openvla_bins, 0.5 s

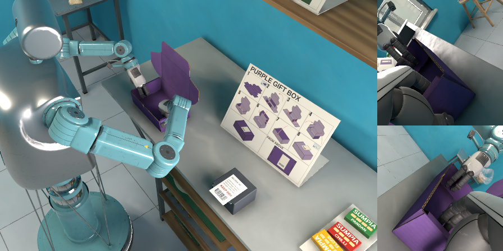R -82 -28 1711, 11 55 83, -56 -66 50, 46, tips 15 16 125, 21 79 126, 4 77 125. L -210 -145 1841, 17 60 79, -53 -62 58, 2, tips 16 -37 124, 22 -55 125, 3 -54 124. Base. Camera 2091, -1 -67 -74

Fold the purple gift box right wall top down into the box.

129 130 128 126 130 127 112 128 131 128 128 128 128 128 128 129 128 128 128 128 128 128 0 128 128 128 128 128 128 128 128 128 128 128 128
